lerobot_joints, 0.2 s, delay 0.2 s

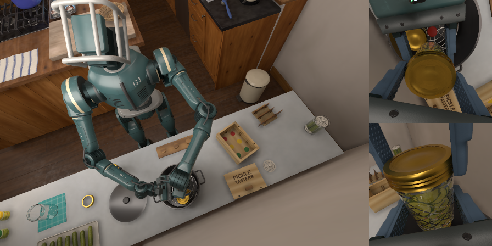R joints 49 13 -56 69 -73 37 -65, 577 98 237, 26 93 -25, 96 -27 0, 64. L joints 85 15 -76 61 -100 100 -83, 577 96 297, -1 1 -100, -79 61 1, 72. Torso joints 484. Base. Camera 670 124 1130, -42 9 -90, 35 93 -7
{"right_j1.pos": 49.1, "right_j2.pos": 13.4, "right_j3.pos": -55.5, "right_j4.pos": 68.6, "right_j5.pos": -73.5, "right_j6.pos": 37.0, "right_j7.pos": -64.7, "right_grip.pos": 58, "left_j1.pos": 85.5, "left_j2.pos": 14.9, "left_j3.pos": -75.7, "left_j4.pos": 61.3, "left_j5.pos": -100.3, "left_j6.pos": 99.9, "left_j7.pos": -82.7, "left_grip.pos": 65, "t1.pos": 484.5, "forward.pos": 0.0, "left.pos": 0.0, "turn_left.pos": 0.0}

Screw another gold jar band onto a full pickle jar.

{"right_j1.pos": 49.2, "right_j2.pos": 13.3, "right_j3.pos": -55.3, "right_j4.pos": 68.4, "right_j5.pos": -72.9, "right_j6.pos": 37.9, "right_j7.pos": -65.6, "right_grip.pos": 46, "left_j1.pos": 85.5, "left_j2.pos": 15.3, "left_j3.pos": -75.7, "left_j4.pos": 61.7, "left_j5.pos": -99.9, "left_j6.pos": 99.6, "left_j7.pos": -86.7, "left_grip.pos": 54, "t1.pos": 484.6, "forward.pos": 0.0, "left.pos": 0.0, "turn_left.pos": 0.0}
